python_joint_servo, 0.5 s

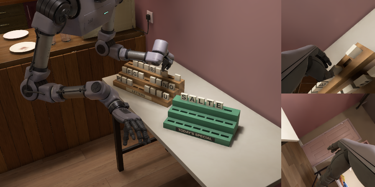R joints -22 16 126 145 50 -150, 422 -327 213, 38 -48 -79, 86 -13 49, 96, tips 15 -12 123, 26 105 124, 5 106 125, -16 106 122, -40 102 103. L joints -20 -1 112 -45 -98 66, 234 385 154, -32 12 -94, -22 -97 -5, 17, tips 15 -31 125, 22 -63 126, 5 -62 125, -11 -40 66, -27 -38 59. Torso joints 645. Base. Camera 876 -1097 965, -41 75 -52, 89 46 -4
right.servo_j([-0.385, 0.275, 2.198, 2.523, 0.870, -2.615])
right.gripper.move(0.096)
right.move_thumb(0.015, -0.012, 0.123)
right.move_index(0.026, 0.105, 0.124)
right.move_middle(0.005, 0.106, 0.125)
right.move_ring(-0.016, 0.106, 0.122)
right.move_little(-0.040, 0.102, 0.103)
left.servo_j([-0.347, -0.024, 1.950, -0.788, -1.710, 1.158])
left.gripper.move(0.017)
left.move_thumb(0.015, -0.031, 0.125)
left.move_index(0.022, -0.063, 0.126)
left.move_middle(0.005, -0.062, 0.125)
left.move_ring(-0.011, -0.040, 0.066)
left.move_little(-0.027, -0.038, 0.059)
torso.move(0.645)
base.move(0.000, 0.000, 0.000)

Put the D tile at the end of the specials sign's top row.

left.servo_j([-0.350, -0.026, 1.898, -0.785, -1.671, 1.195])
left.move_thumb(0.015, -0.030, 0.125)
left.move_middle(0.005, -0.063, 0.125)
left.move_ring(-0.012, -0.040, 0.066)
